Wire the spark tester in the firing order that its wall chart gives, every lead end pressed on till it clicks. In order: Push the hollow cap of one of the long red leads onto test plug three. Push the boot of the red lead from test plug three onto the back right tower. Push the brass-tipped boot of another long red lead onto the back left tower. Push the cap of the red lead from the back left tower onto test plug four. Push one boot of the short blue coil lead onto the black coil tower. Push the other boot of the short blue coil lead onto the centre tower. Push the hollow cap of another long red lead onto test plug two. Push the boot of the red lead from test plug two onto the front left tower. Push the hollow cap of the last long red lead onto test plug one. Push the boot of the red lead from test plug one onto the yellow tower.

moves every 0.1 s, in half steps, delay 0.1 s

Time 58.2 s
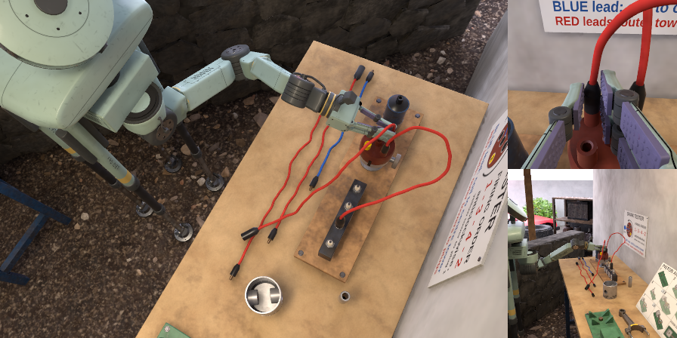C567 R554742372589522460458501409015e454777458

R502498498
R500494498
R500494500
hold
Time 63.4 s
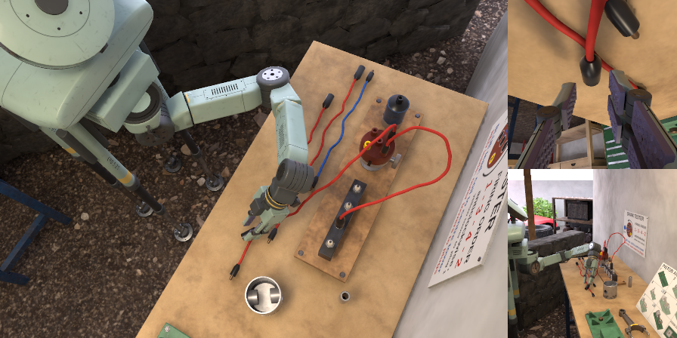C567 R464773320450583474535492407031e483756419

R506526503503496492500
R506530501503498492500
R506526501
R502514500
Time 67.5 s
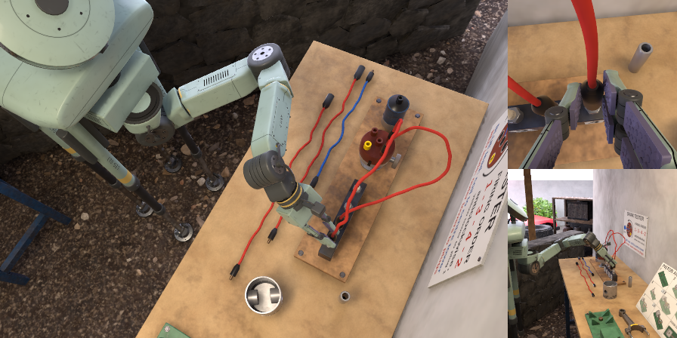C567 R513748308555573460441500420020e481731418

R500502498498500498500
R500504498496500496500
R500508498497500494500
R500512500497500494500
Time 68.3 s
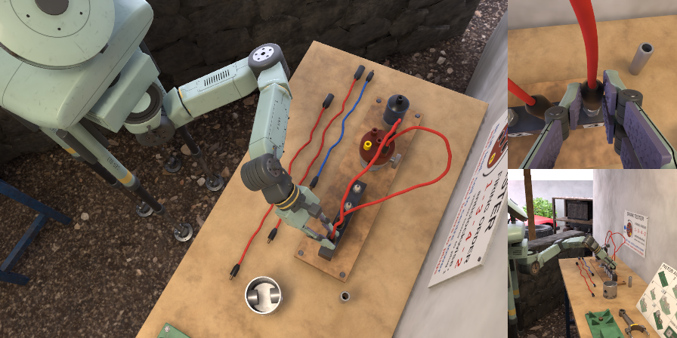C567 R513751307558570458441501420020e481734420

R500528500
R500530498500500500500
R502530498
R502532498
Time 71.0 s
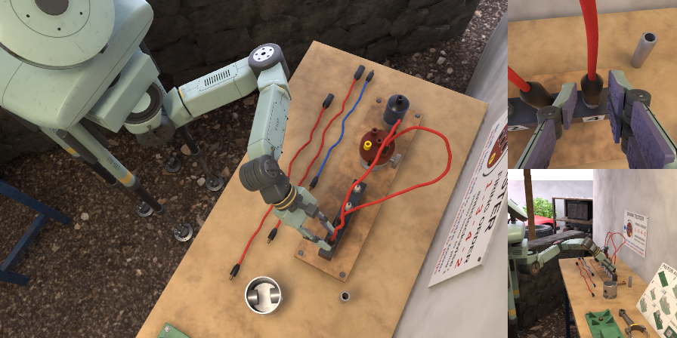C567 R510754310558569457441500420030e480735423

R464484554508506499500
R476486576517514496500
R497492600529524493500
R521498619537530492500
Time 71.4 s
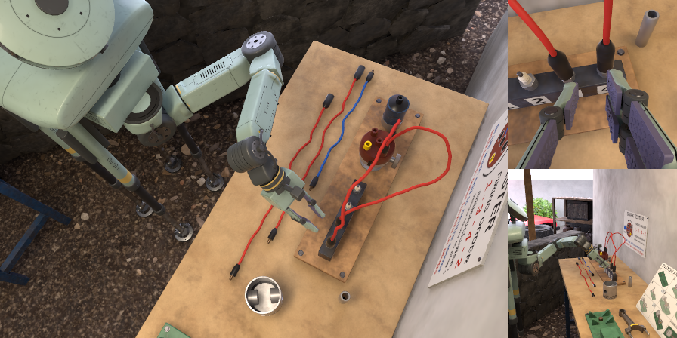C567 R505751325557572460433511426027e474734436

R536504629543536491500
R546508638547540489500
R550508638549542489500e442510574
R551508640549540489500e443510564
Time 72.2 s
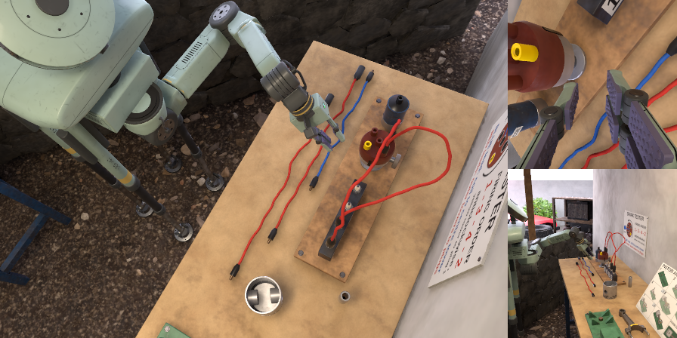C567 R523754380552584482415552494027e451736464

R560516633550534505500
R566518632549530513500
R573520628548524519500
R575522627548520521500
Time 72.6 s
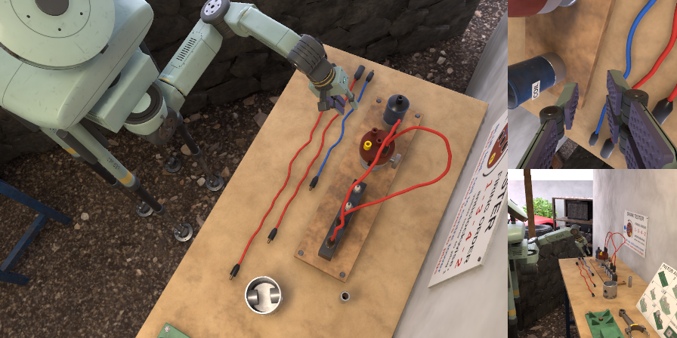C567 R535757404545590498414544525027e448734466

R575524625550520523500
R572526620548520523500
R563530603544518521500e538488462
R551538584538514516500e536500468
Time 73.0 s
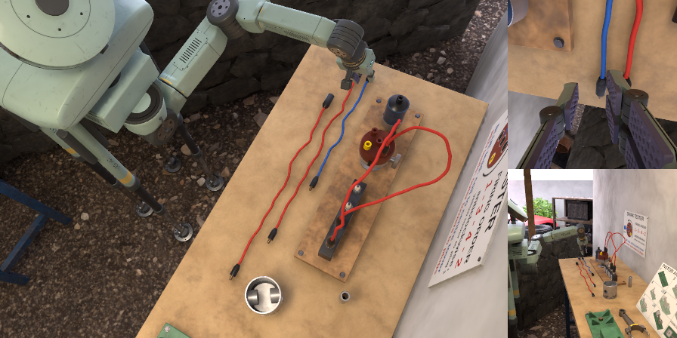C567 R549762429530593522414517548027e453727460

R536544554531510509500
R523544533522506504500
R509534511512504501500
R504522500506502501500
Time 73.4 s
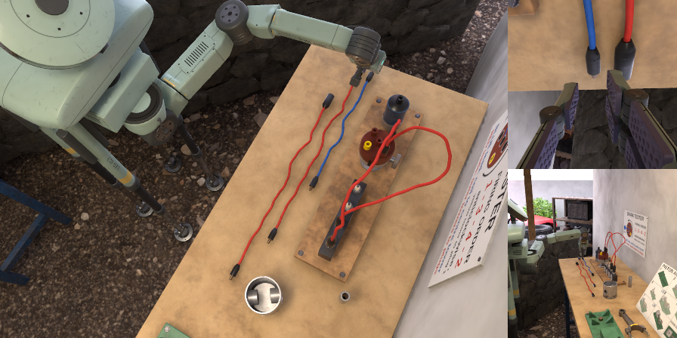C567 R556771440525589538417500555027e459729455

hold
R500502498
hold
R500500500
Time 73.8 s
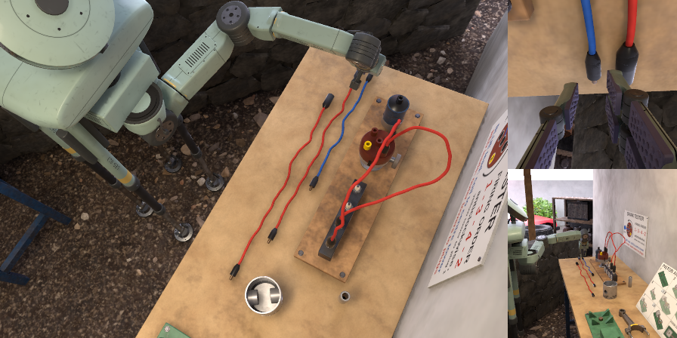C567 R556772440526589539417500555027e459729455

R500504498502498498500
R498510498504492496500
R496520498504490496500
R496530500504490498500
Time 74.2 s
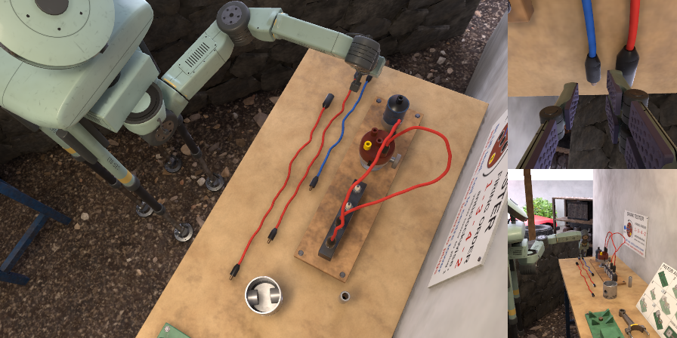C567 R556774439525587542414500552027e460729454

R498534498
R498528498
R498522502
hold
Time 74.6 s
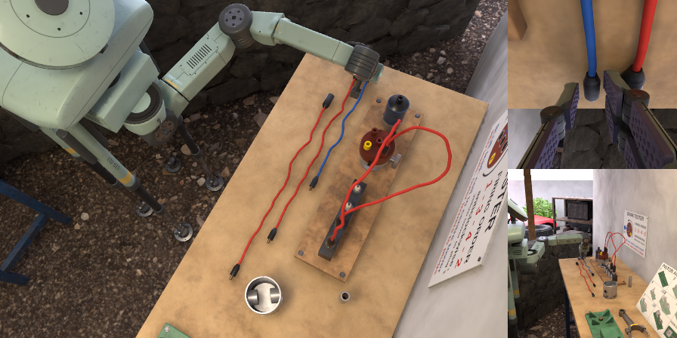C567 R555779439524587543413500550027e460731454

hold
R500502500500500500480
hold
hold
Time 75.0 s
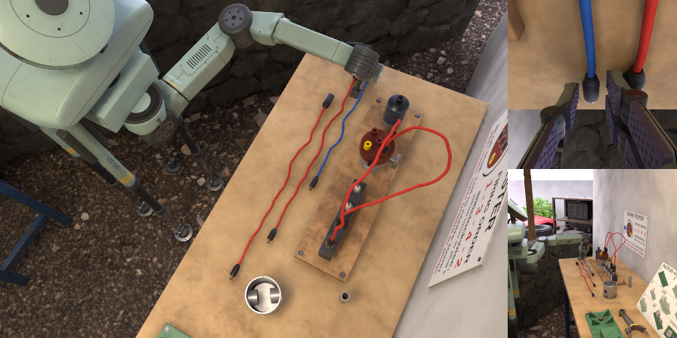C567 R555779439524587543413500550021e460731455

hold
hold
hold
hold
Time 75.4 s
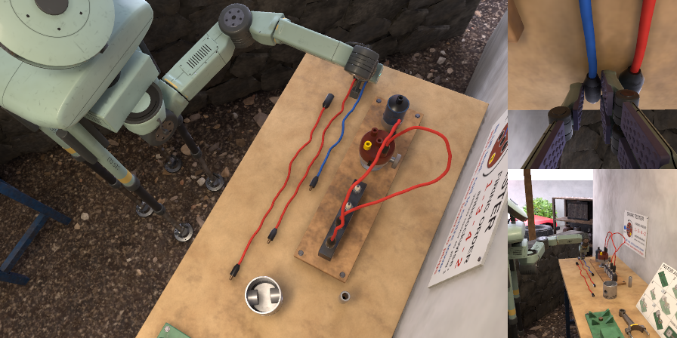C567 R555780439524587543413500550016e460732455

hold
R502500500
hold
hold
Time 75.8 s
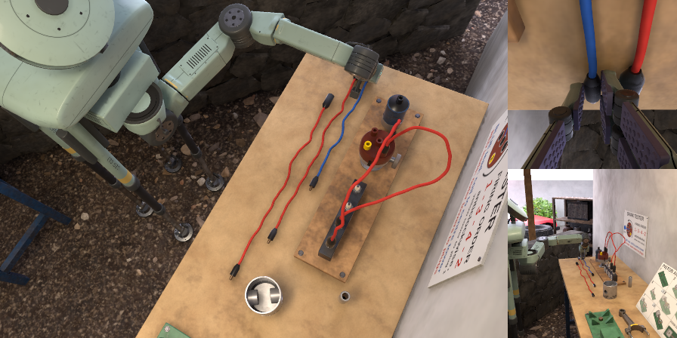C567 R555780439524587543413500550015e460732455

hold
R500492500498500498500
R500480498494498497500
R500460496485498494500
R501446490475496491500
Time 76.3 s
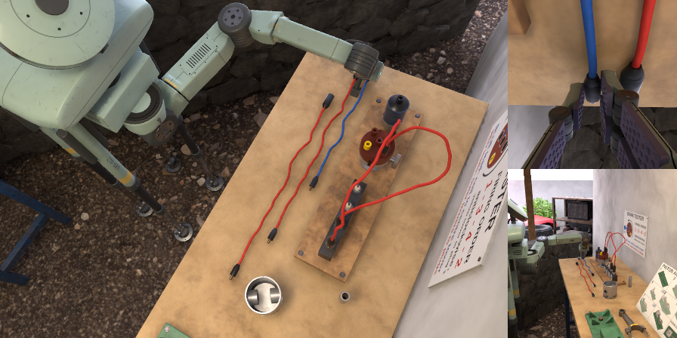C567 R555777439525588541413502549015e460731455

R502432482463494484500
R505424472454490481500
R506422466444488478500e477516526
R506426462440486479500
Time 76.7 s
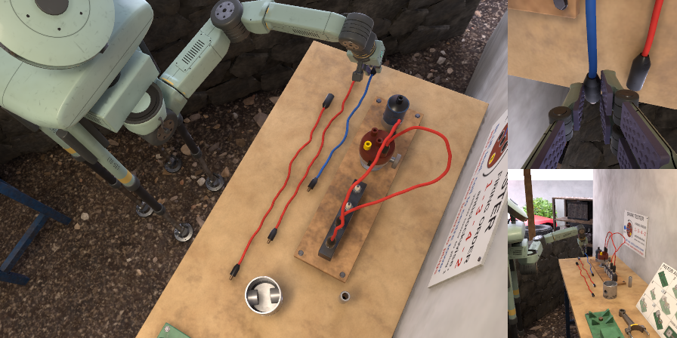C567 R556762434534592518412525541015e456729458

R506434462435484483500
R506442464437480491500
R504452466436478499500
R504460466437476507500
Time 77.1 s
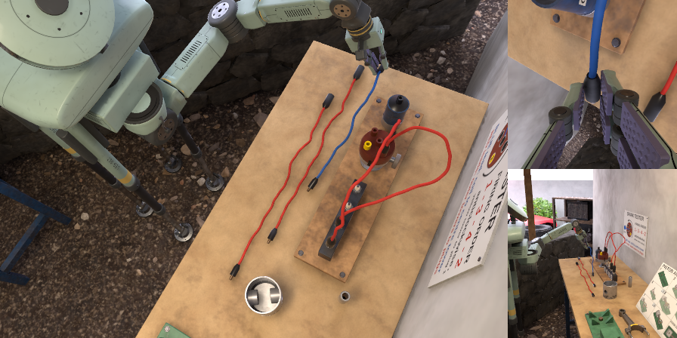C567 R557748426543587478412546508015e453735462

R503468468436476513500
R503470468438476517500
R503472468436476517500
R505470468438476515500
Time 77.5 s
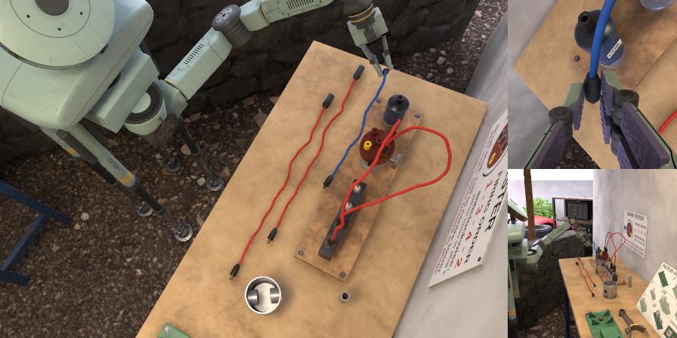C567 R558741419541575448409532474015e455741461

R505472468440476516500
R508476465444480514500
R514484459455484511500
R521492454467488509500
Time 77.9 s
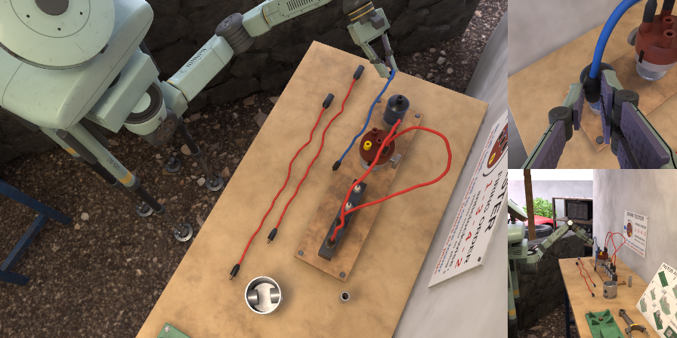C567 R560737412543555429412509453015e456750461

R523502452481492506500
R523510454
R520510466496498500500
R512506479
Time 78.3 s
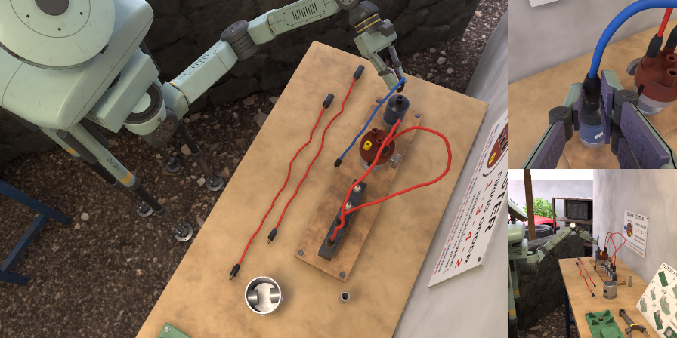C567 R564738403545550426414502449015e459752458

R505502490
hold
R500500500
hold
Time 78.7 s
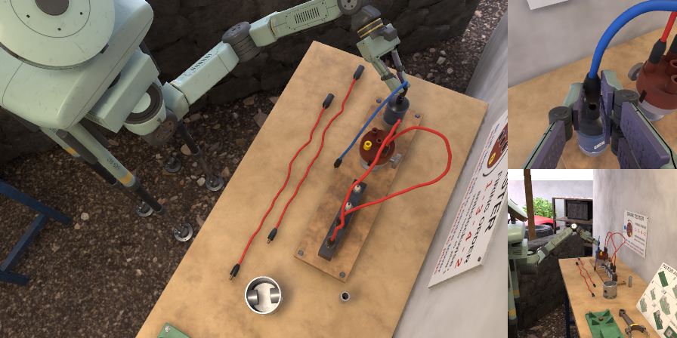C567 R565738402545550426414502449015e460753458

hold
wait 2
R500502502
R500508502
R500512502
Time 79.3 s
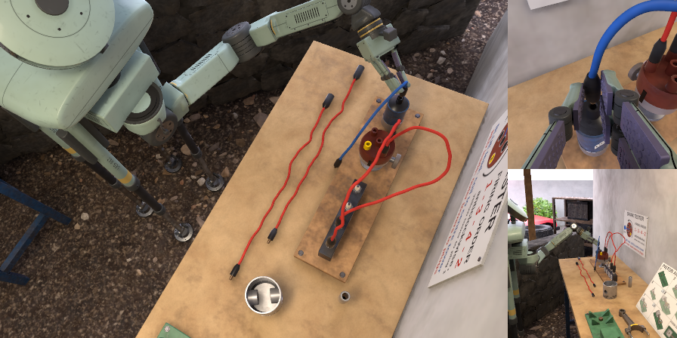C567 R565738402545550426414502449015e460753458

R500516500
R500520500
R500526498
R502530498
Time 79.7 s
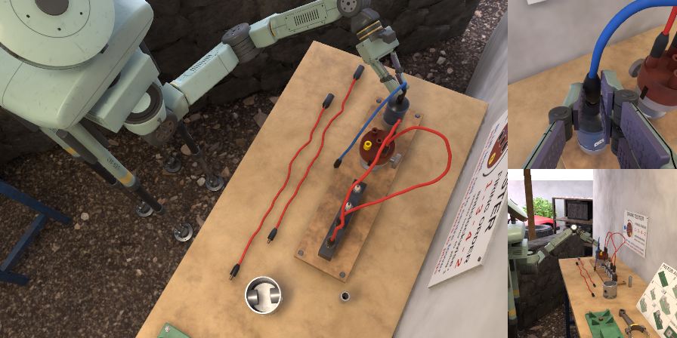C567 R565741402545549426414502449015e459755458

R502528498
R502530498
hold
hold
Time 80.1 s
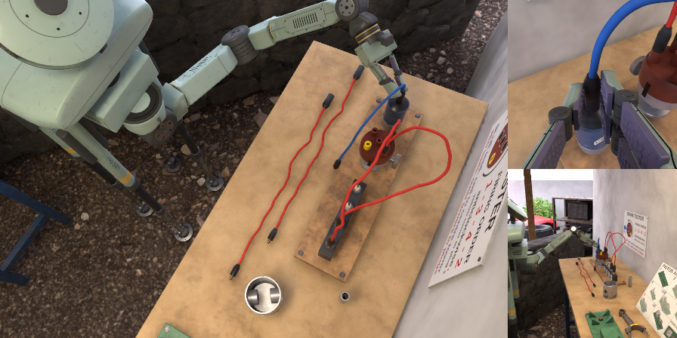C567 R565743402546547425414502449015e458758459

R502512498
R502502500
R502496500
R502494500
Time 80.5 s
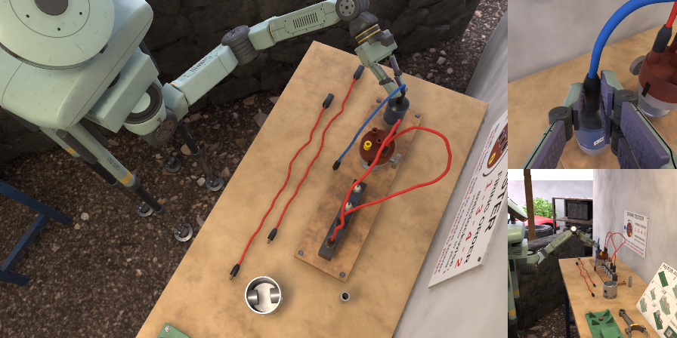C567 R565743402545549425414502449015e458757459

hold
hold
hold
hold
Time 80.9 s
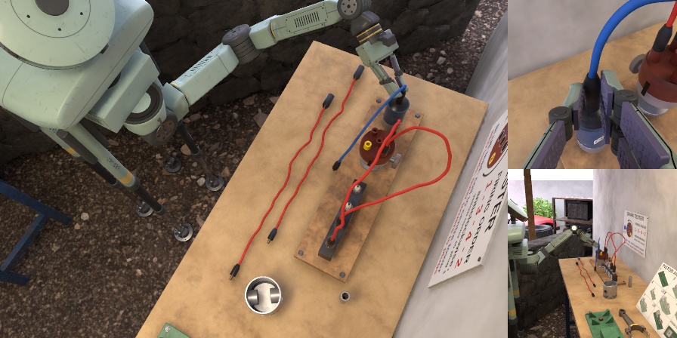C567 R565743402544550426414501449015e459756458

R500500500500500500500
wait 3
R500500500500500500510
hold
hold
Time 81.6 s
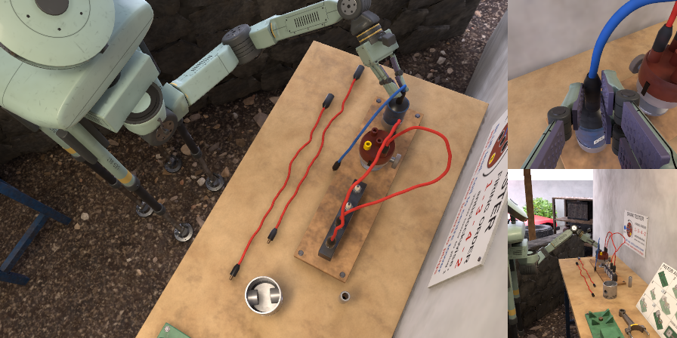C567 R565743402544550426414501449019e459756458

R500500500
R498498502
R495496508
R490492519500500498500
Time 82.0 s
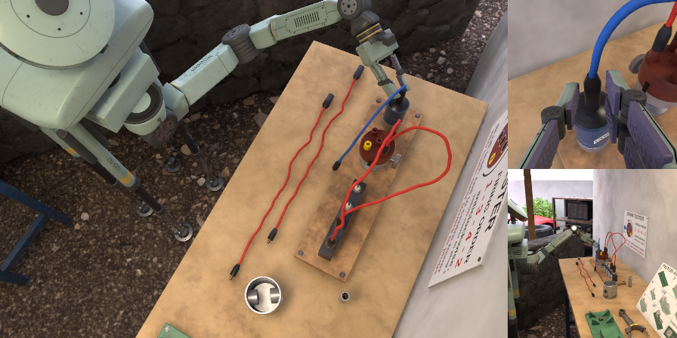C567 R564743402544550426414501449025e459756458

R482488532
R472486537498498500500
R456488532498490502500
R442494514496480504500
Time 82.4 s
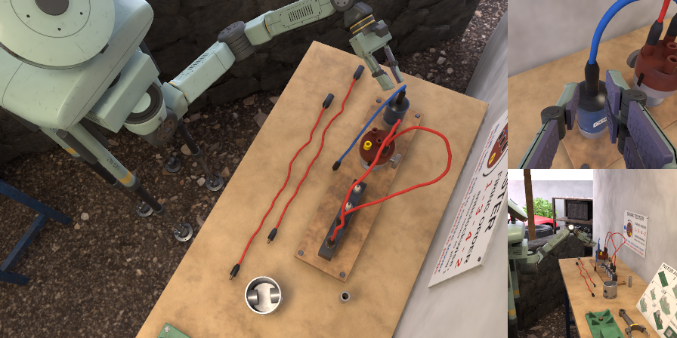C567 R560741409546549426414502448025e456756461

R429502484491468505500
R418510455489458507500
R407520430487450509500
R403524415485446508500e424500538
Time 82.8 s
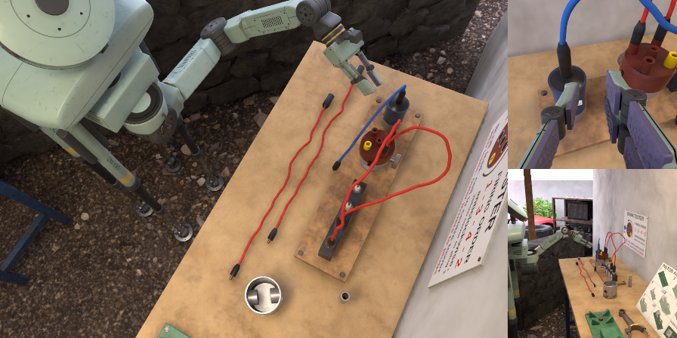C567 R545742404562548437431495428025e441761472

R409530412487446509500e462498518
R415536410489442511500e500484504
R429544416491440513500
R439550417495438513500
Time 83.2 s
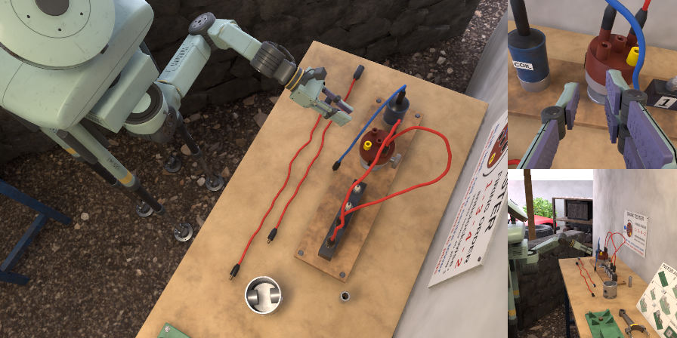C567 R527748387579548462465485408025e431760476

R447560416498434516500
R453564414500430516500
R462568422502432516500e652394357
R471566433502438514500e619384348
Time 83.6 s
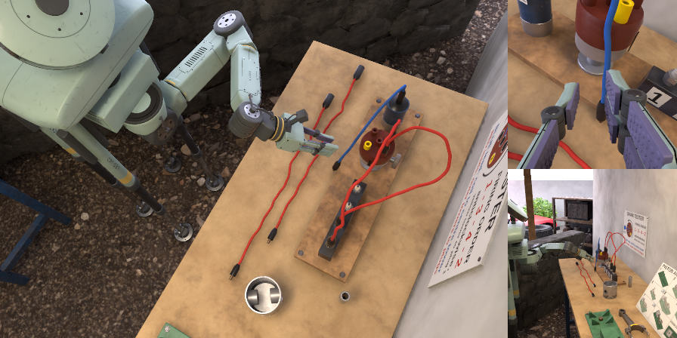C567 R516761370583556499511482402025e454746463

R486554458503450510500e574406377
R499546474501464508500e544442408
R507534491499478508500e519468452
R510522501499490506500e504480482
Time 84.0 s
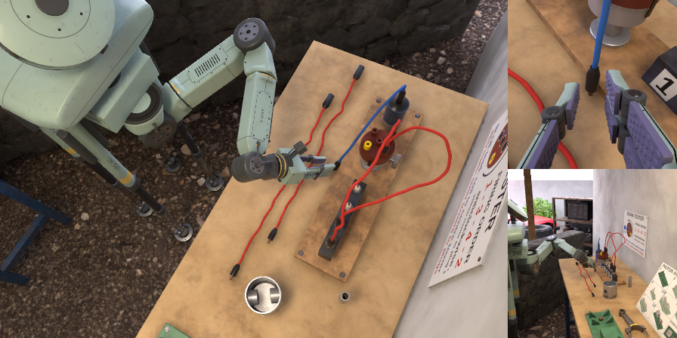C567 R514772362576560525542485410026e472728438

R508510505e496486498
R504504500e498496502
hold
hold
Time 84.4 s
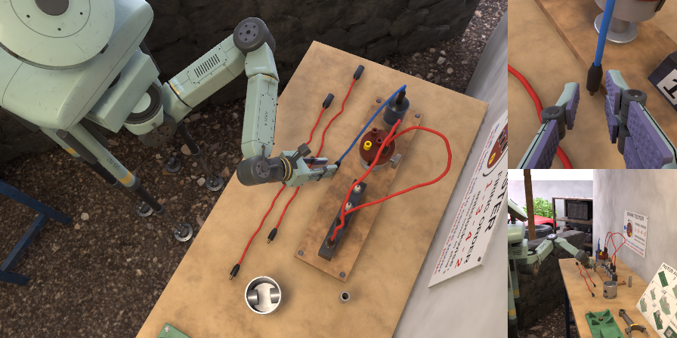C567 R516773362574562527544486411026e472725435

hold
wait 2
R502500504500510502500
R505500507502522504500
R511500511501534506500
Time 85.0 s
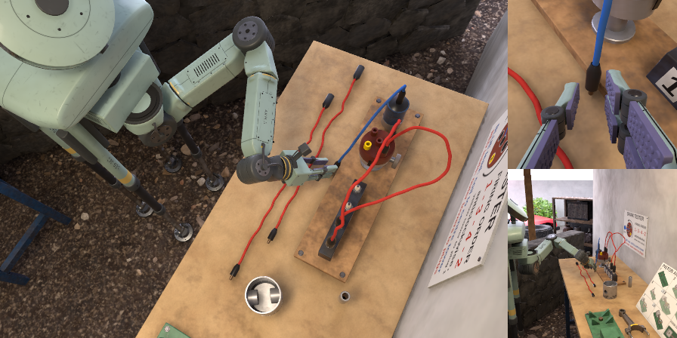C567 R516774363575563522538487408025e470725439

R515502514501542508500
R523506513501534506500
R529508509502520502500
R526508505
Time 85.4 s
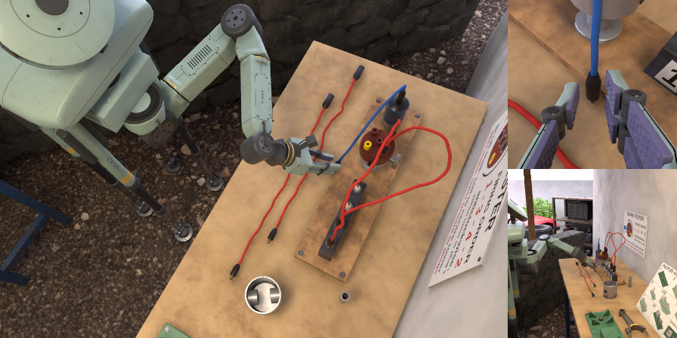C567 R519774365575566507518489402025e463727450

R516506504
R506502501
R502500500500500500482
hold
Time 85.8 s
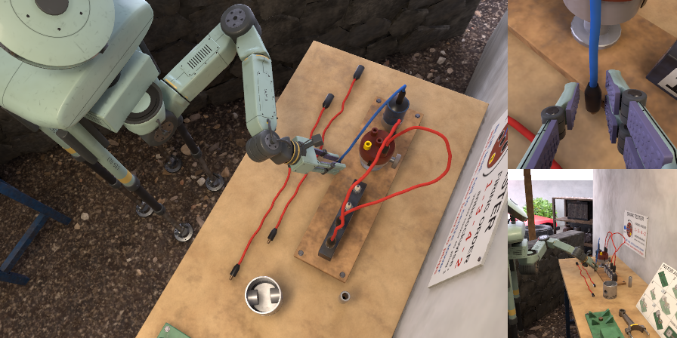C567 R522775365575566506517489402025e463729451

R502500500
hold
hold
hold
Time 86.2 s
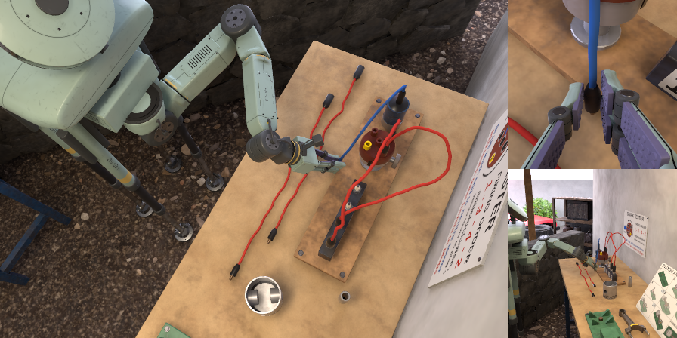C567 R523775365575566506517490402016e463729451

hold
hold
hold
hold
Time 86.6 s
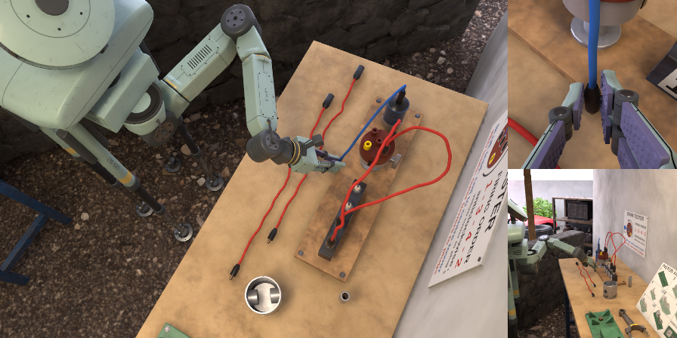C567 R523775365575566506517490402015e463729451

R500490500498502500500
R500476500498504500500
R502452504498510496500
R505428509499518492500
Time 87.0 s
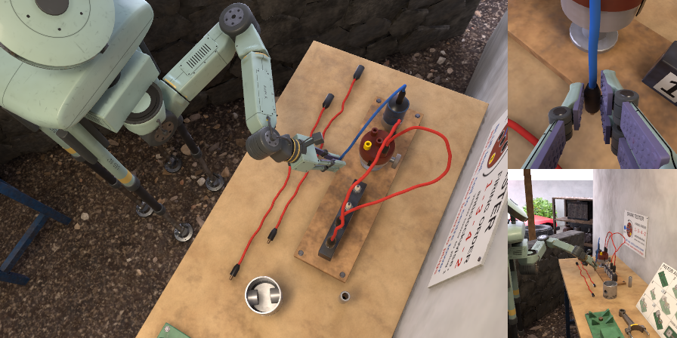C567 R523770365576565503513488402015e461727453

R512402519500530486500
R517388526500540482500
R521386532503546474500e411516575
R526390537505550468500e410528571
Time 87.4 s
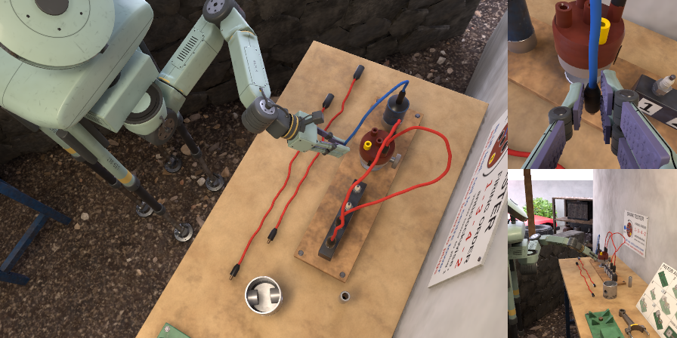C567 R526749370581556483487489401015e446727465

R535412532508544467500
R546434523509536471500
R556468502506524481500
R564488487503514488500
